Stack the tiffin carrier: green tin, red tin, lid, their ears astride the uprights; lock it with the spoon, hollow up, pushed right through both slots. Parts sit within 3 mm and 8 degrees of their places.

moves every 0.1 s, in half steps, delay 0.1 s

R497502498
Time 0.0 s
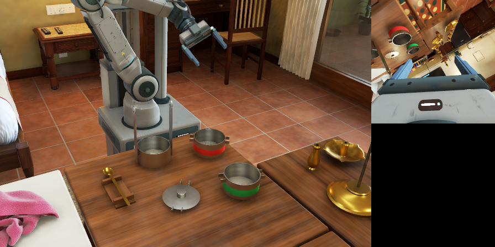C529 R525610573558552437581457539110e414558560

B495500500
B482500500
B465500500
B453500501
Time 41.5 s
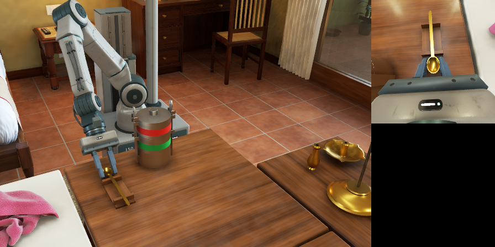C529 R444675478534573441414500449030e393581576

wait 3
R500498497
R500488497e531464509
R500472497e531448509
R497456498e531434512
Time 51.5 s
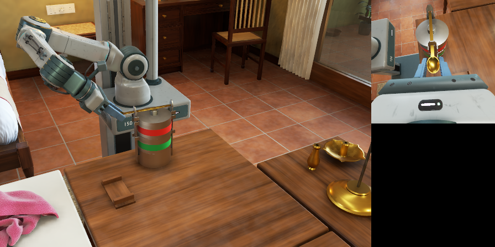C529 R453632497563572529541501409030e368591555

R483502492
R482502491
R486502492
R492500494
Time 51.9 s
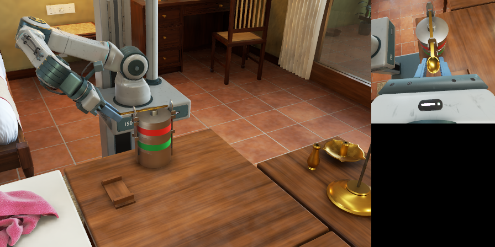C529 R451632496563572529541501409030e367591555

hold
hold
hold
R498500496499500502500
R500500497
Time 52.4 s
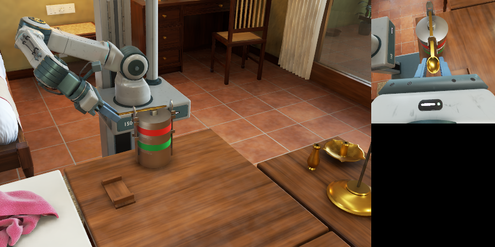C529 R450632496563572529541501409030e367591555

R501500498499500502500
R503502500
R503502500
R507502501
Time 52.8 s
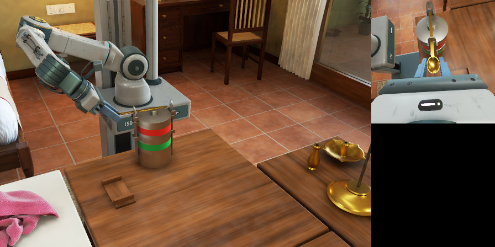C529 R451632496562573528541501409030e368590555

R509500502
R510500503
R510502503
R510502503500500500500
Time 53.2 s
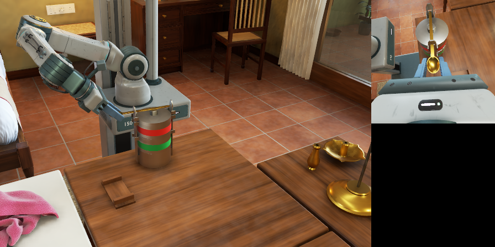C529 R453632497562573528540501409030e368590555

R507502501
R504500501
hold
hold
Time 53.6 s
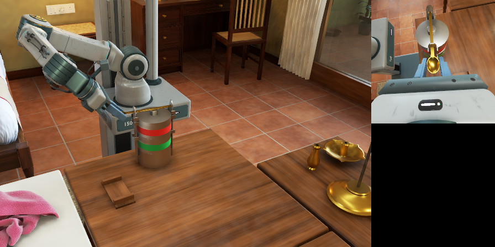C529 R454632498562573528540501409030e368589555

hold
hold
hold
R500502497
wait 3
R508502503
R516502505
R521502506
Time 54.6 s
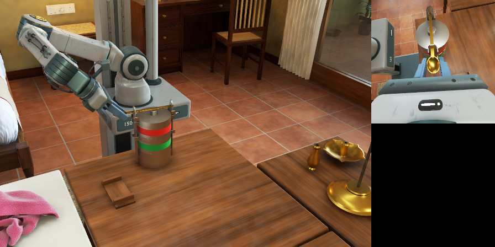C529 R456632499562573528541501409030e368589555

R518502503
R510502503
R504502501
hold
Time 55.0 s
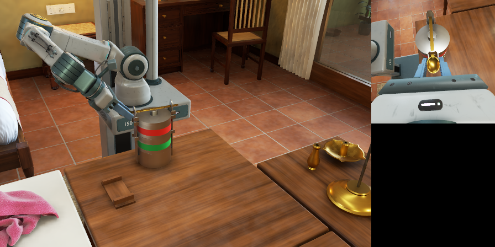C529 R459632500562573528541501409030e369589554

hold
R498502496500500500526
hold
hold
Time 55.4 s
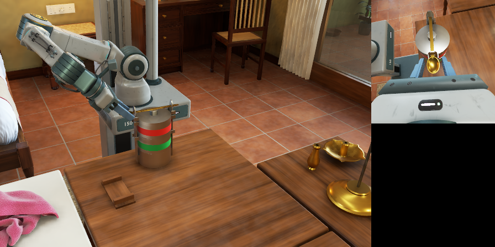C529 R459632500562573528541501409056e369589554

hold
R497498498
R489482494
R479462488
R467442484
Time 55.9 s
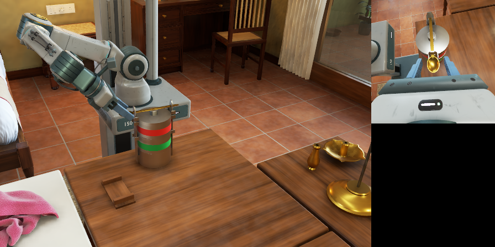C529 R458630500562573528540501409056e369588554

R460430479
R460428479
R463434482
R473450486
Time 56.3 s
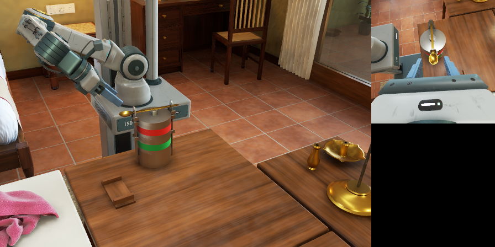C529 R451616496562573528540501409056e370585556

R480466490
R491484493
hold
hold
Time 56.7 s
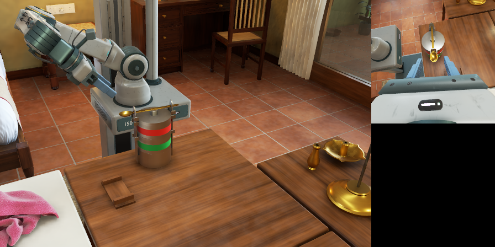C529 R448610495562573528541501409056e372583556

R497502498
hold
hold
hold
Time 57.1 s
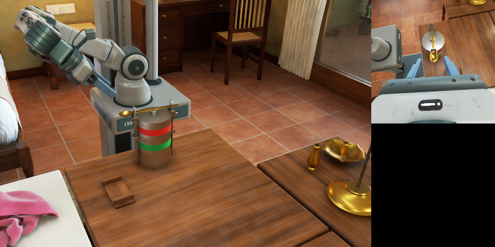C529 R448610495562573528541501409056e372583556

hold
hold
hold
hold
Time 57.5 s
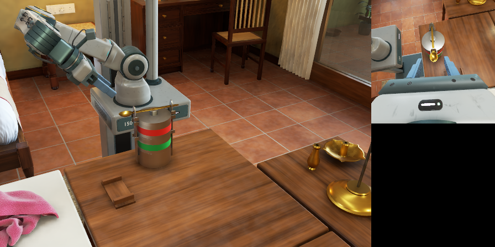C529 R448610495562573528541501409056e372583556

done
